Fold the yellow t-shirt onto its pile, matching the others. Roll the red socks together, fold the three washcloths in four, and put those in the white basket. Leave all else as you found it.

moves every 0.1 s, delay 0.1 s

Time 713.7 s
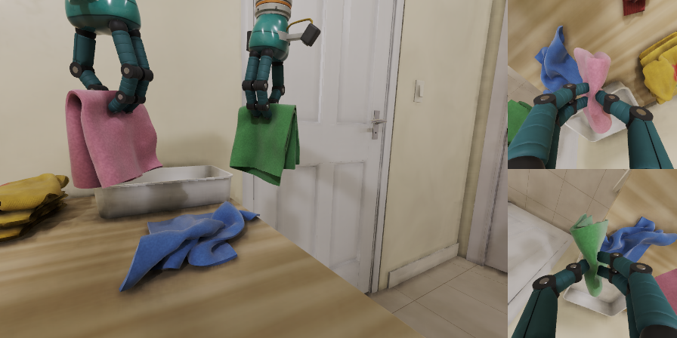C509 R507489355495599513447509415007t500489644i512513645m488512645e580438321 L452489329494599513402491519006t500512644i512489645m488489645e412422260 E477509

B508493500
B507493500
B506493500
B506493500
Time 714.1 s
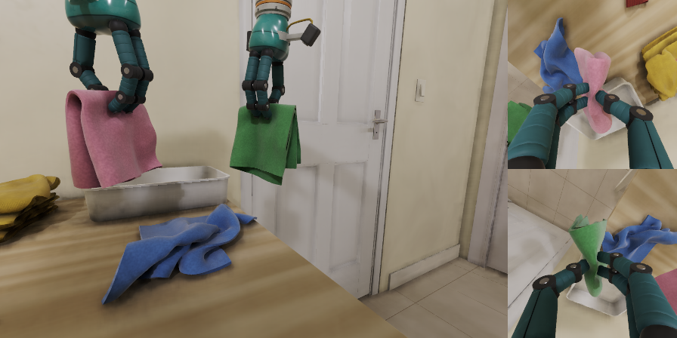C508 R506489357495599513446509416007t500489644i512513645m488512645e579438322 L451489332494599513403491521006t500512644i512489645m488489645e410422264 E477509

B506493500
B506494500
B506495500
B505495500
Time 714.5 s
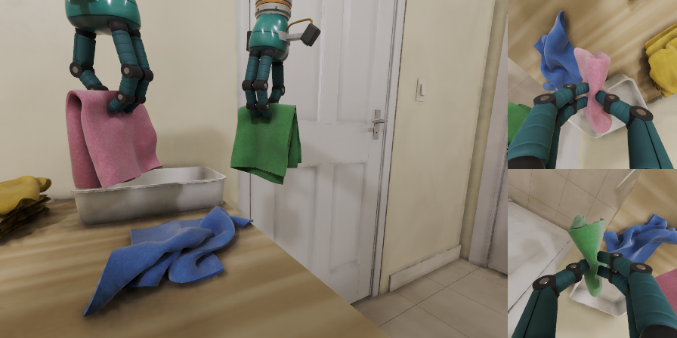C508 R504489356495599513446509416007t500489644i512513645m488512645e576438321 L449488331494599513402491520006t500512644i512489645m488489645e408422263 E477509

B504495500
B504496499
B503497499
B502497500
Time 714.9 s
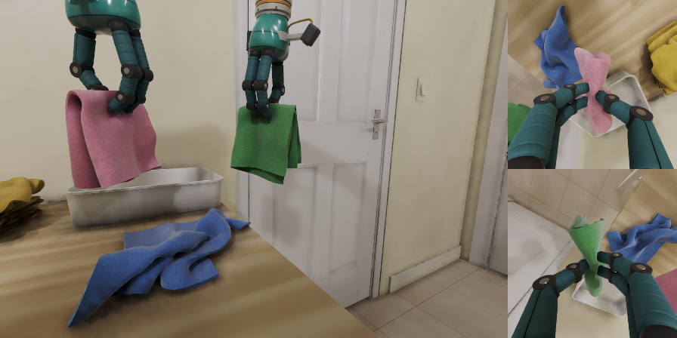C508 R506489353495599513447509416007t500489644i512513645m488512645e579439319 L452489327494599513402491519006t500512644i512489645m488489645e411422259 E477509

B502498501
B502499500
hold
hold
